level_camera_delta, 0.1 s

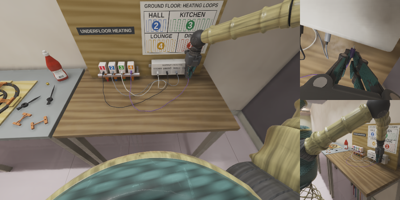R 258 504 660, 0 100 0, 100 0 5, 12. Base. Head -12 49. Camera 593, 0 76 65, 100 0 0

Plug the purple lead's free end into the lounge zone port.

R498500505500501499488 B500500500 E501500
